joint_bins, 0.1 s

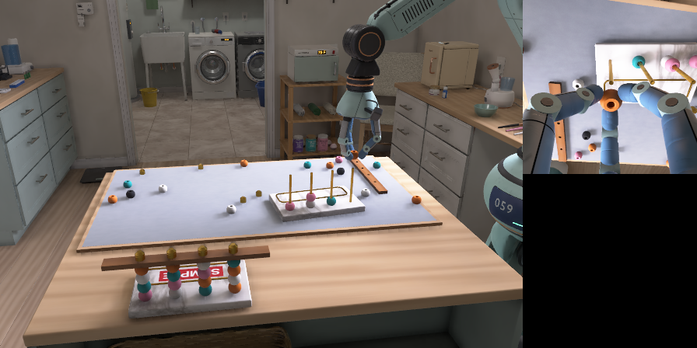R joints 15 28 91 2 56 26, 518 -135 154, 2 0 -100, 75 -66 1, 18, tips 0 -17 147, 16 9 147, -14 8 147. Torso joints 317. Base. Camera 1140 684 516, -39 -84 -38, -91 43 -1

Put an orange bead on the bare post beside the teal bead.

129 129 130 131 125 125 6 128 128 128 128 128 128 128 128 128 128 128 128 128
